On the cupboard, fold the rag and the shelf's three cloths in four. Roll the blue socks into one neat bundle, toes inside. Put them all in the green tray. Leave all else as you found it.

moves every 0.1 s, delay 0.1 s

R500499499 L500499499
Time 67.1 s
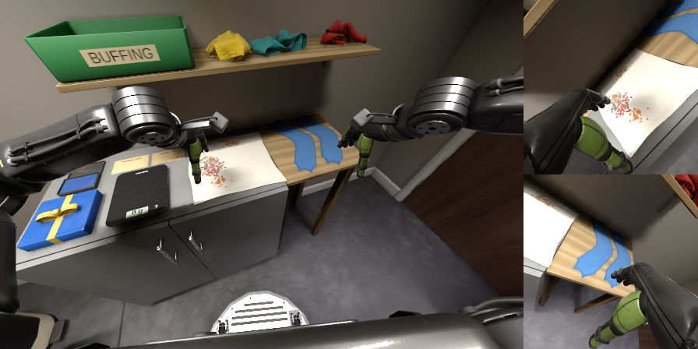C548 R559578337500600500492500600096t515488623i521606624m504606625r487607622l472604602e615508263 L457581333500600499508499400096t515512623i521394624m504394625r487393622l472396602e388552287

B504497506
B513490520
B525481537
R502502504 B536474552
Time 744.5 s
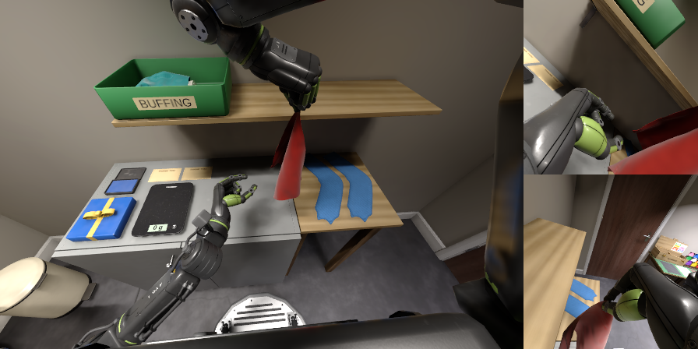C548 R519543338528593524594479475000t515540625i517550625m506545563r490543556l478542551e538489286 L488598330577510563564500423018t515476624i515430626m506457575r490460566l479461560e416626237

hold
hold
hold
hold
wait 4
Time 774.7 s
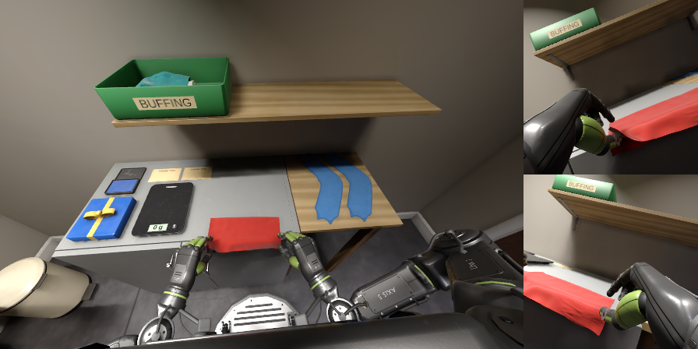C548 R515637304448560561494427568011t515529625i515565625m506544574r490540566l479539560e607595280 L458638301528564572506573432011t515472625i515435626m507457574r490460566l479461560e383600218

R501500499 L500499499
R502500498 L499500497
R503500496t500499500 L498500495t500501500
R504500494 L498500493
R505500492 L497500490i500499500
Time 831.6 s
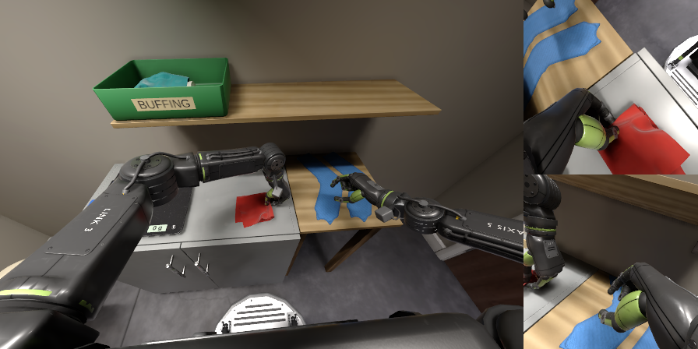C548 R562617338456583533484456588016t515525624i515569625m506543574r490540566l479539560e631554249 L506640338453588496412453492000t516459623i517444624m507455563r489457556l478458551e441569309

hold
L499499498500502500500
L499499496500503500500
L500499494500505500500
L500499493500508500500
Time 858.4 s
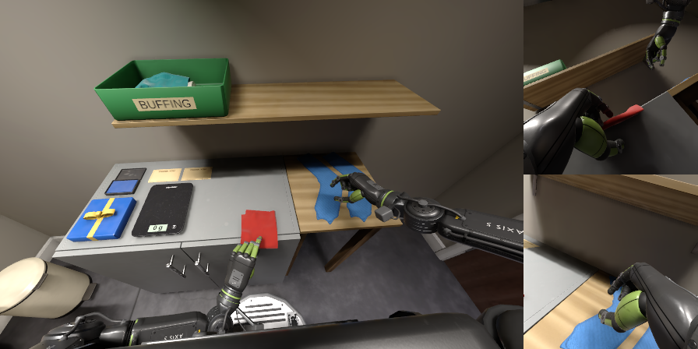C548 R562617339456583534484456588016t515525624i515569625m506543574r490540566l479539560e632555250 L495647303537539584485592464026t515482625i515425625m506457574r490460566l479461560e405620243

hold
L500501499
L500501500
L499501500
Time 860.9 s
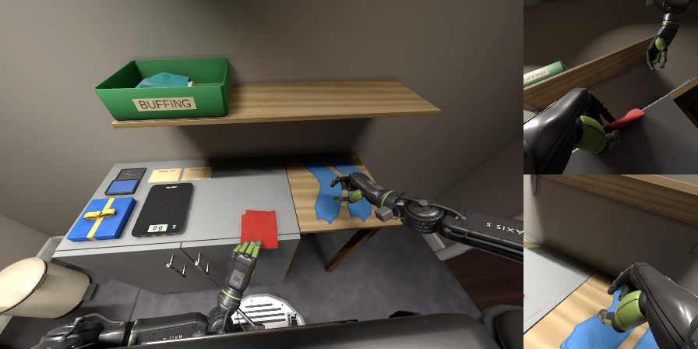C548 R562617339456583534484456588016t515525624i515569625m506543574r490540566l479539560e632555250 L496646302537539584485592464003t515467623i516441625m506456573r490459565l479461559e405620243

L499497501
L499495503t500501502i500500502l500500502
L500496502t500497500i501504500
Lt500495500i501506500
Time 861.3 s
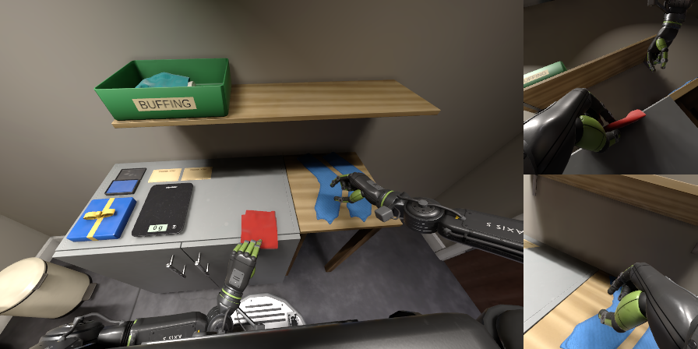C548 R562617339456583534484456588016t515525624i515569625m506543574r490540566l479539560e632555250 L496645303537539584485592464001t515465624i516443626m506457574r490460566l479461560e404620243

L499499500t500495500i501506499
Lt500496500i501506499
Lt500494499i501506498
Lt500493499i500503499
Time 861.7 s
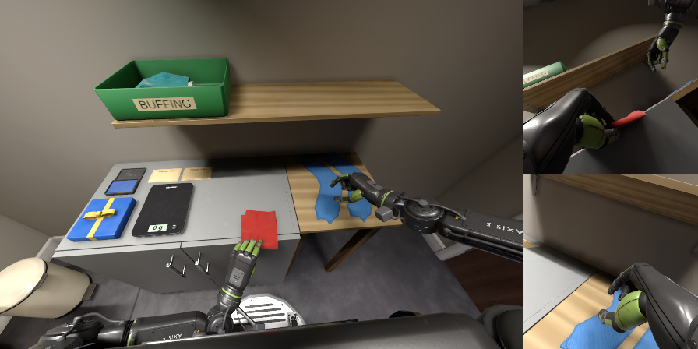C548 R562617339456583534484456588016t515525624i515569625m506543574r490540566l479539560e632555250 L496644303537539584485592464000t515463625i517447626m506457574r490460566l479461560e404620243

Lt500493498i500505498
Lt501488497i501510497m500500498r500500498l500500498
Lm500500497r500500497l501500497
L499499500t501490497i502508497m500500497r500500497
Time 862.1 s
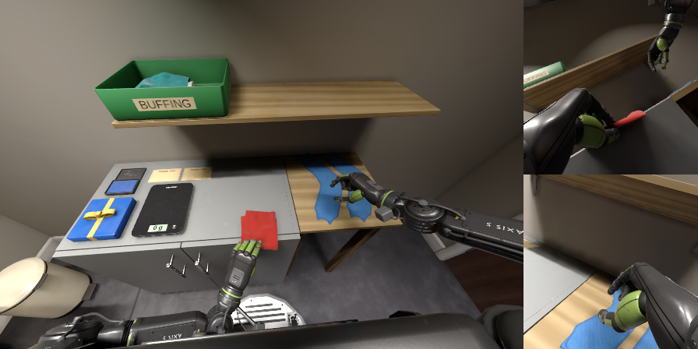C548 R562617339456583534484456588016t515525624i515569625m506543574r490540566l479539560e632555250 L496644303537539584485592464000t515463626i516448626m506456573r490460565l479461559e404620243

L499498499m500500497r500500497l501500497
L500497499i501509497m500500497r500500497
L500495498m500500497
L499493498m500500497r500499498l500499499
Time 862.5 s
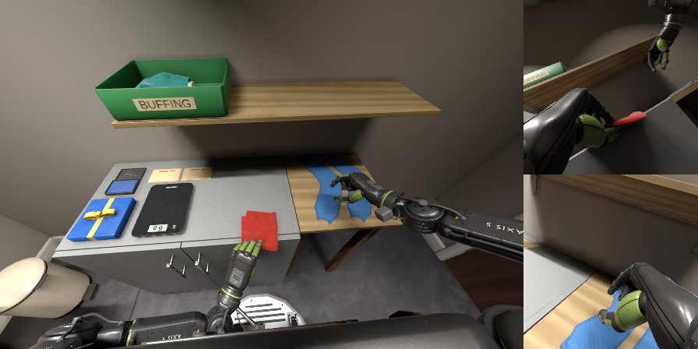C548 R562617339456583534484456588016t515525624i515569625m506543574r490540566l479539560e632555250 L496644303537539584485592464000t515462625i517446626m506456570r490460562l479461556e404620243

L499492498l500499499
L499492499t501491497i502510497l500499499
L499492500r499499499
L499491502498500501500t501490497l500499499
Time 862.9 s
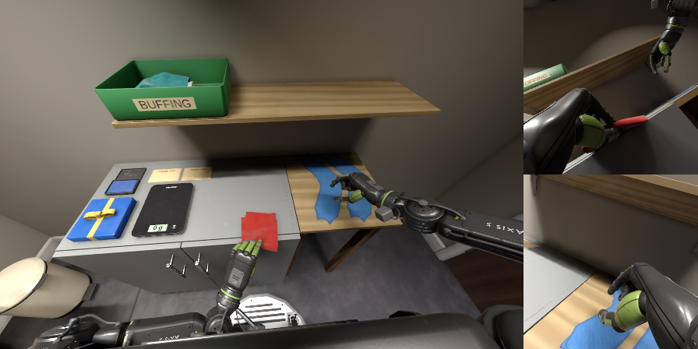C548 R562617339456583534484456588016t515525624i515569625m506543574r490540566l479539560e632555250 L496641302537539584485592464000t515462625i516447626m506456567r490459560l479460554e403620243

L499490504497500502500m500499499r500499499
L499490505496500502500i501510497r500499499l500500499
L499489506495500502500t501488497r500500499
L498488507494499503500m500500499r500500499e495496504
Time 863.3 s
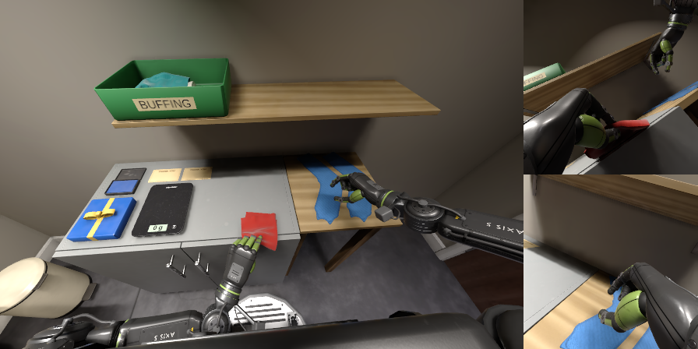C548 R562617339456583534484456588016t515525624i515569625m506543574r490540566l479539560e632555250 L496636304535545582482589459000t515463625i517448626m506455566r490458559l478459553e401618243

L498487508494499503500r500500499l500500499
L498487508494500502500t501488496i502511496m500500499
L498488508493500502500m500500499r500499499
L498487508493500502500i502512496m500500499
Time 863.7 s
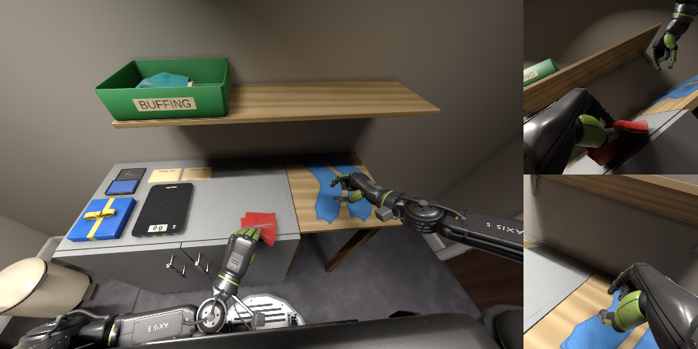C548 R562617339456583534484456588016t515525624i515569625m506543574r490540566l479539560e632555250 L495631307533554578479584450000t515462625i516447626m506455565r490458558l478459552e399617244

L498487508493500501500t501488496m500500499r500499499
L498487508493500500500l500499499
L498487508492499500500i502512496m500500499r500500499
L497486509492499500500t501486496
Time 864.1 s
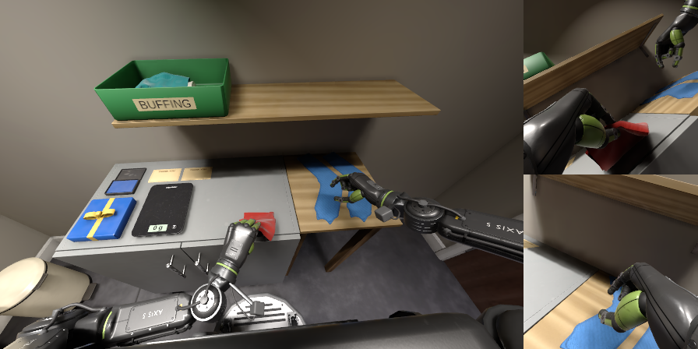C548 R562617339456583534484456588016t515525624i515569625m506543574r490540566l479539560e632555250 L495627310532562572478579443000t515463625i516448626m506455564r490457557l478459552e398616247

L497486510491499500500i502512496
L496486511490499500500
L496486511490499499500i502513495
L495485511489499499500
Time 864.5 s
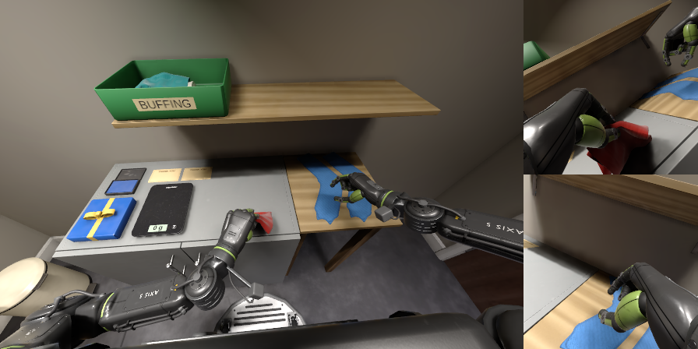C548 R562617339456583534484456588016t515525624i515569625m506543574r490540566l479539560e632555250 L493621315531572562479569430000t515463626i516448626m506455563r490457556l478458551e398614253

L495485511489498500500t501485495e501491525
L495485511489498500500
L495486512489498500500i503514495
L494486511489498499500i503515495
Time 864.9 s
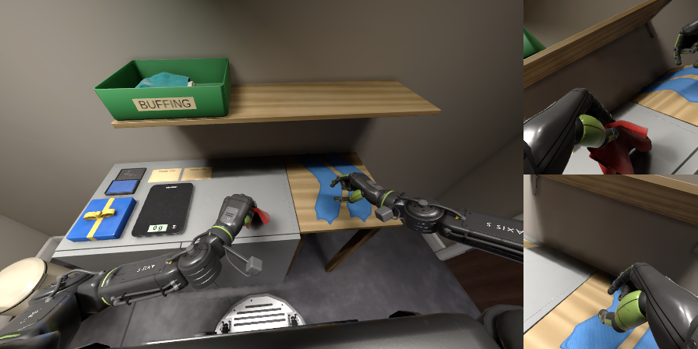C548 R562617339456583533484456588016t515525624i515569625m506543574r490540566l479539560e632555250 L492615320530581549481556419000t514462625i516447626m506455563r490457556l478458551e399610262

L493486511489498499500
L494487510489498499500t501485495i501515494
L494487509490498500500
L492487509490498499500
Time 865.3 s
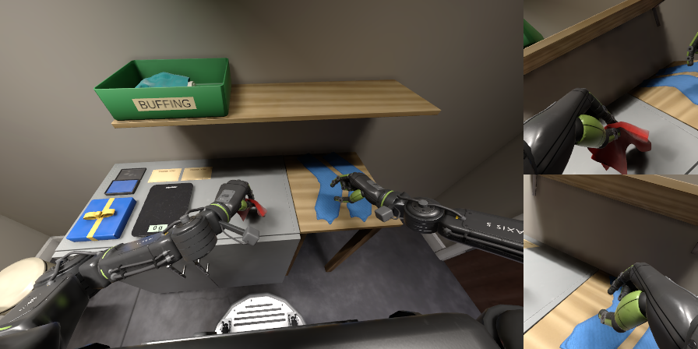C548 R562617339456583533484456588016t515525624i515569625m506543574r490540566l479539560e632555250 L490610324530588536484542411000t515463625i518448626m506455563r490457556l478458551e400606271

L490488508490497498500
L487488508491496498500e495486511
L484487508491496497500
L482487508490495496500
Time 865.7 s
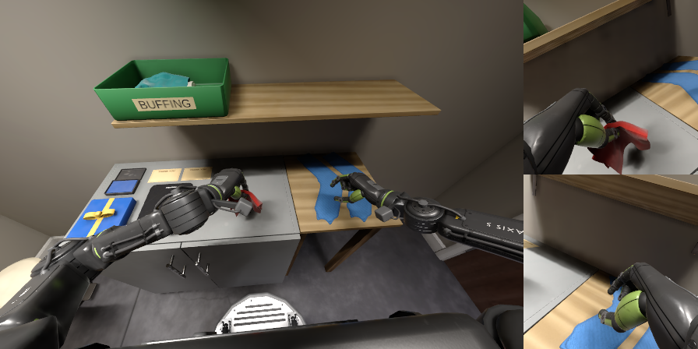C548 R562617339456583533484456588016t515525624i515569625m506543574r490540566l479539560e632555250 L486606327531592526489531405000t514462625i517447626m506455563r490457556l478458551e399600277

L481487507490494495500
L482488506492495495500
L483490505493495495500
L486492504494496496500
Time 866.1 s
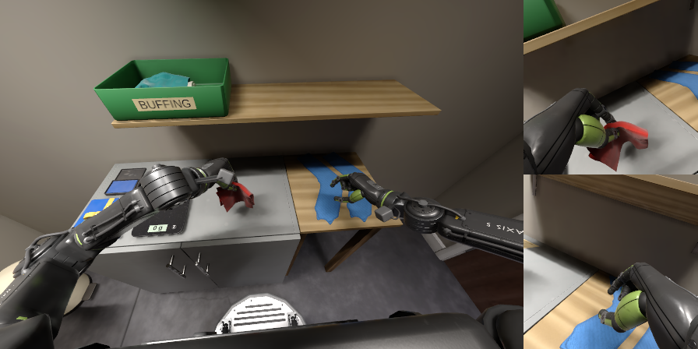C548 R562617339455583533484456588016t515525624i515569625m506543574r490540566l479539560e632555250 L478600331536592514499516401000t514462625i517447626m506455563r490457556l478458551e396595278

L490494502496497498500
L494496501
hold
hold
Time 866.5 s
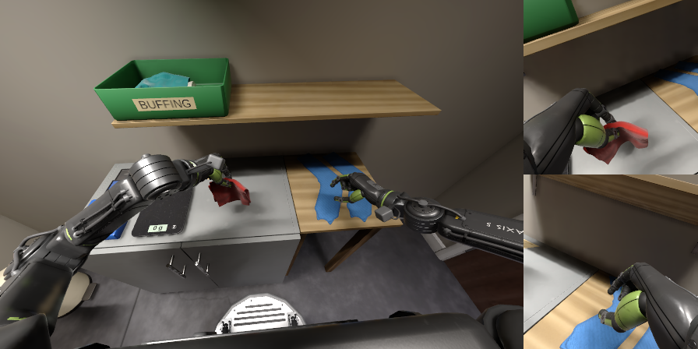C548 R562617339456583533484456588016t515525624i515569625m506543574r490540566l479539560e632555250 L474598332538592511503511401000t514462625i517447626m506455563r490457556l478458551e394593277

hold
L499499499500500499500
hold
hold
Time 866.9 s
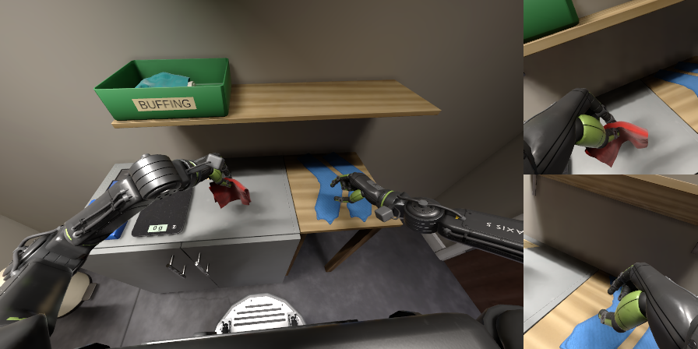C548 R562617339456583533484456588016t515525624i515569625m506543574r490540566l479539560e632555250 L474598332539591511503511401000t514462625i517447626m506455563r490457556l478458551e394593277

hold
hold
hold
hold
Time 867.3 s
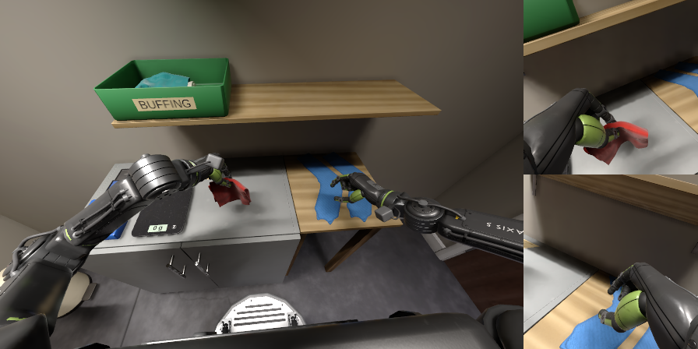C548 R562617339456583533484456588016t515525624i515569625m506543574r490540566l479539560e632555250 L474598332539591511503511401000t514462625i517447626m506455563r490457556l478458551e394593277

hold
hold
L497496498499500500500
L494491498
L489484498498499500500
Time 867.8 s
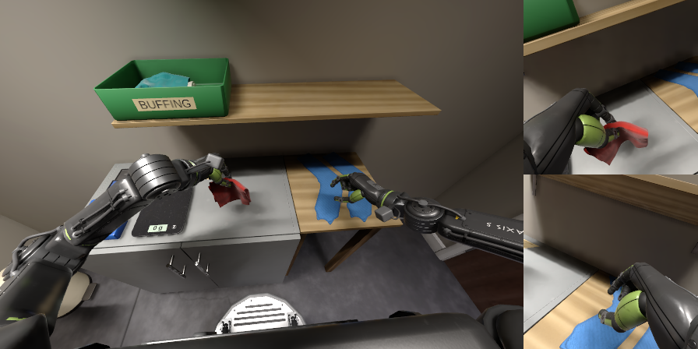C548 R562617339456583533484456588016t515525624i515569625m506543574r490540566l479539560e632555250 L474598332539591510503510401000t514462625i517447626m506455563r490457556l478458551e393593277

L485479497497498500500
L482474496497498499500
L480471496496498499500
L479469496496498500500
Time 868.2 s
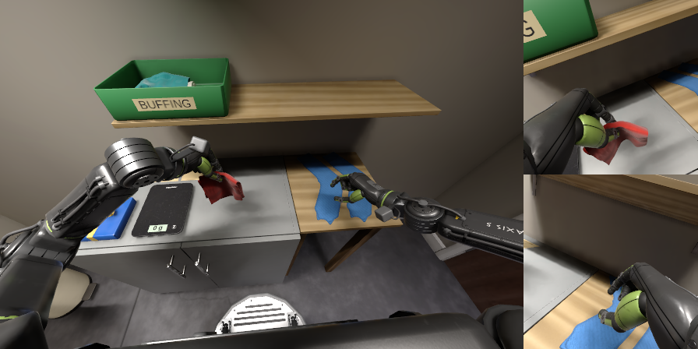C548 R562617339456583533484456588016t515525624i515569625m506543574r490540566l479539560e632555250 L468589331539592508505506400000t514462625i517447626m506455563r490457556l478458551e390588278

L479468497497498500500
L480469497497499500500
L482471497497500500500
L483471498
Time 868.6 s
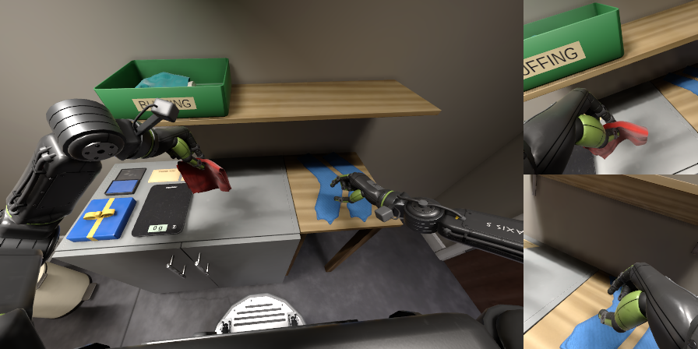C548 R562617339456583533484456588016t515525624i515569625m506543574r490540566l479539560e632555250 L459576330539592504508501400000t514462625i517447626m506455563r490457556l478458551e387579280

L484471498499500500500e492479501
L484469498e488472497
L484468497499500500500e488471496
L484466497e490470496
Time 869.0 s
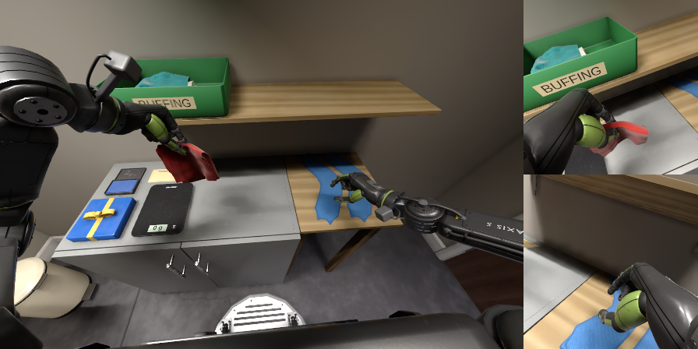C548 R562617339456583533484456588016t515525624i515569625m506543574r490540566l479539560e632554250 L452563329539592502508499400000t514462625i517447626m506455563r490457556l478458551e383569280

L484465498e493472497
L484464498e496473498
L485465499e495473497
L485467499499500499500e497475496
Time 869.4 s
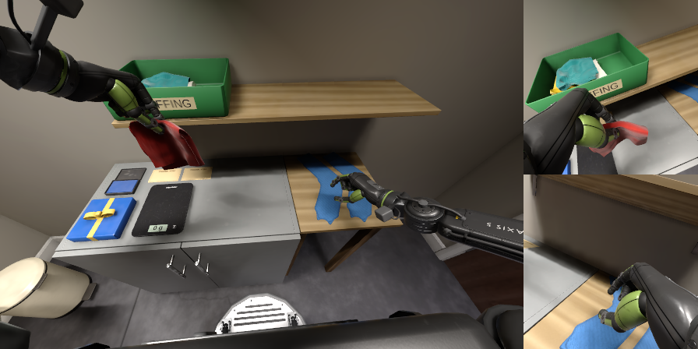C548 R562617339456583534484456588016t515525624i515569625m506543574r490540566l479539560e632554250 L446550329539592502508498400000t514462625i517447626m506455563r490457556l478458551e380557279

L485469498e497474494
L486470498e497474493
L488473499e498476493
L489478499
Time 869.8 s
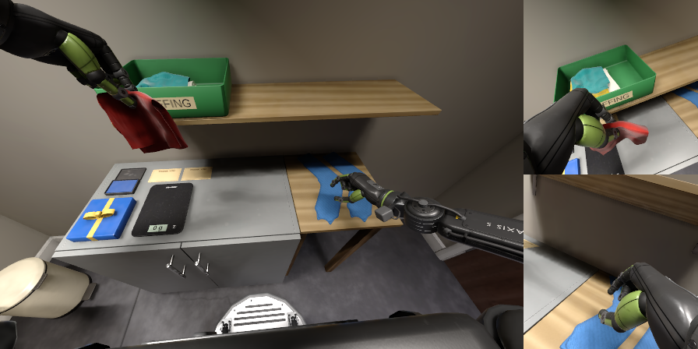C548 R562617339456583533484456588016t515525624i515569625m506543574r490540566l479539560e632554250 L439534329540592500508497400000t514462625i517447626m506455563r490457556l478458551e379545276

L490482499e501487498
L492487500e500489497
L493491501499499500500e499491496
L494495502
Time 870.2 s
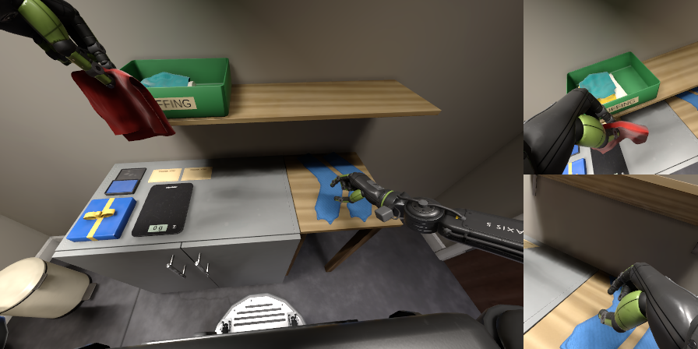C548 R562617339456583533484456588016t515525624i515569625m506543574r490540566l479539560e632554250 L436527329540592500508497400000t514462625i517447626m506455563r490457556l478458551e378539275

L495498503
L495500506
L495500508
L495500510499500500500
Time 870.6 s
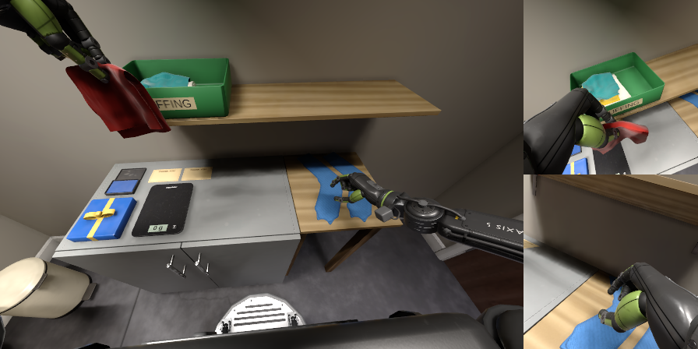C548 R562617339456583533484456588016t515525624i515569625m506543574r490540566l479539560e632555250 L433526331540592500509496400000t514462625i517447626m506455563r490457556l478458551e378538275

L495499512
L496499514
L496499515500500501500
L496500515
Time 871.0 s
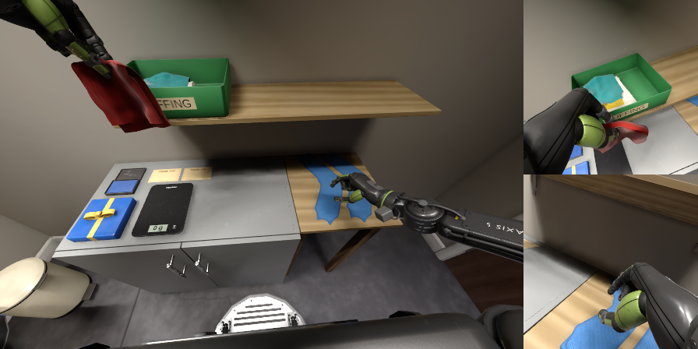C548 R562617339456583533484456588016t515525624i515569625m506543574r490540566l479539560e632555250 L431526336540592499508495400000t514462625i517447626m506455563r490457556l478458551e380538277

L496500515499500500500
L496500515
L497499515
L498499515
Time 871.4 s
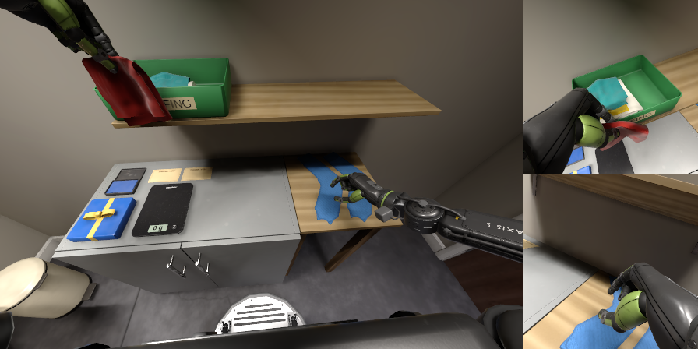C548 R562617339456583533484456588016t515525624i515569625m506543574r490540566l479539560e632555250 L429526344540592497508493401000t514462625i517447626m506455563r490457556l478458551e383537281

L498500514500500500500
L498500513
L498501513499499500500
L498502515
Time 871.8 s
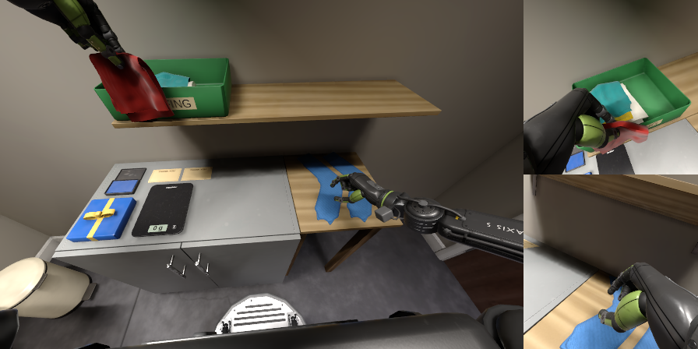C548 R562617338456583533484456588016t515525624i515569625m506543574r490540566l479539560e632555250 L428527352540592497508493401000t514462625i517447626m506455563r490457556l478458551e386536284

L498502516
L498502516500500500500
L498502515499500500500
L499502514
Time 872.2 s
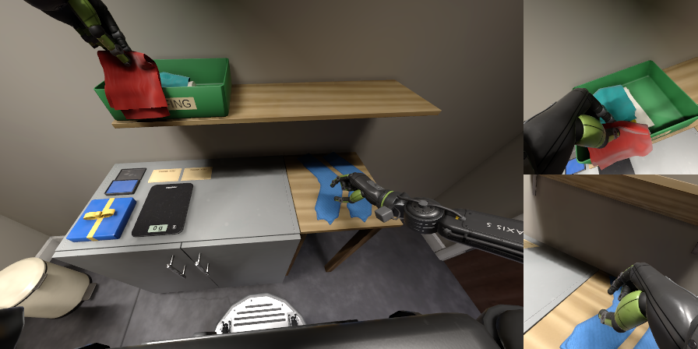C548 R562617338456583533484456588016t515525624i515569625m506543574r490540566l479539560e632555250 L428528359540592496509491401000t514462625i517447626m506455563r490457556l478458551e390535287

L499503513
L498503511500500500500
L498502509499500500500
L499500507
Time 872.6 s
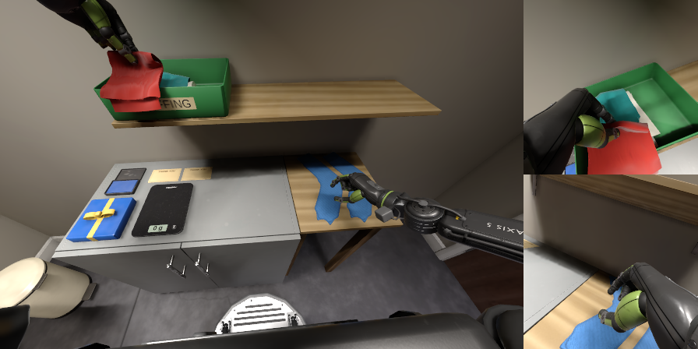C548 R562617338456583533484456588016t515525624i515569625m506543574r490540566l479539560e632555250 L427530365540591494508490401000t514462625i517447626m506455563r490457556l478458551e394534290

L499500504
hold
hold
hold
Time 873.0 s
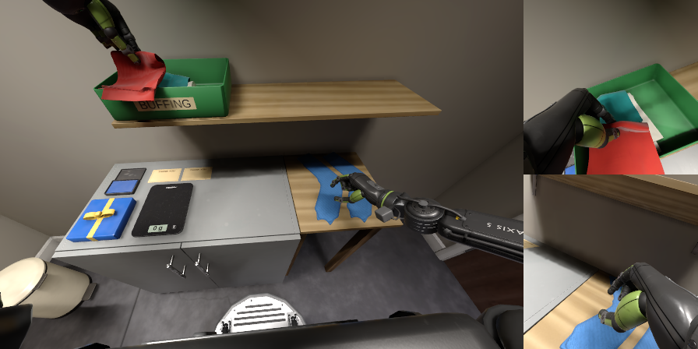C548 R562617338456583533484456588016t515525624i515569625m506543574r490540566l479539560e632555249 L427530368540591493508489401000t514462625i517447626m506455563r490457556l478458551e396533292

hold
hold
L500498498
hold
hold
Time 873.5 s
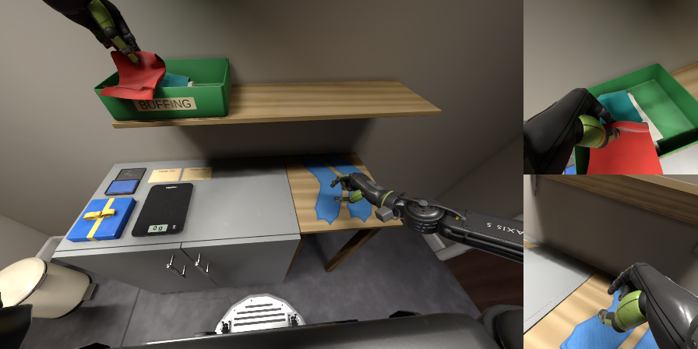C548 R562617338456583533484456588016t515525624i515569625m506543574r490540566l479539560e632555249 L427530368540591494508489401000t514462625i517447626m506455563r490457556l478458551e396533292

hold
hold
hold
hold
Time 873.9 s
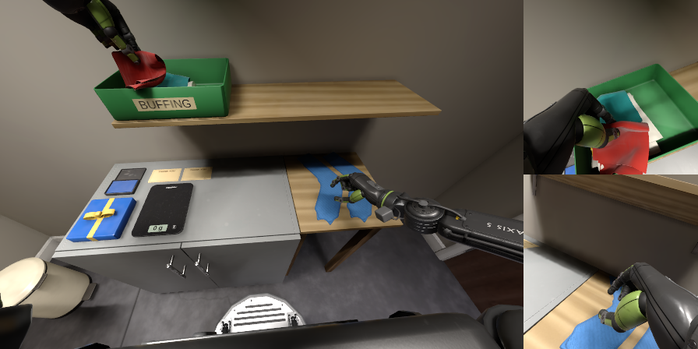C548 R562617338456583533484456588016t515525624i515569625m506543574r490540566l479539560e632555249 L427530368540591494508489401000t514462625i517447626m506455563r490457556l478458551e396533292

hold
hold
L499499500
L499500501500499500500
L499500503
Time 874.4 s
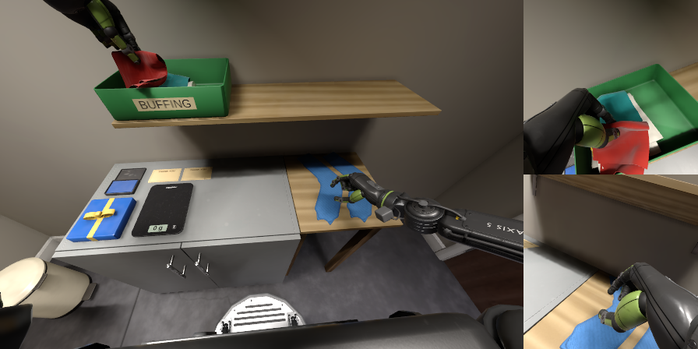C548 R562617338456583533484456588016t515525624i515569625m506543574r490540566l479539560e632555250 L427530368540591494508489401000t514462625i517447626m506455563r490457556l478458551e396533292

L499501505500498501500
L499501506500498501500
L500501507499498501500
L500501508499497502500
